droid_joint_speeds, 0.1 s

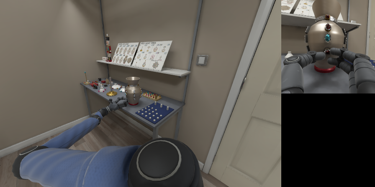R joints 71 -2 100 88 -16 45 12, 507 -957 830, -58 -77 28, -80 60 -3, 8, tips 0 -19 159, 15 14 161, -15 9 159. Torso joints 432. Base. Head -72 22. Camera 84 -94 1285, 28 -88 -38, -95 -31 0

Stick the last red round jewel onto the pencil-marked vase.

[0.00, 0.05, -0.01, -0.01, 0.01, -0.04, 0.00, 1.00, 0.000, 0.000, 0.000, 0.000, 0.000, 0.000, 0.000, 0.000, 0.000, 0.000, 0.000, 0.000, 0.00, 0.00, 0.00]
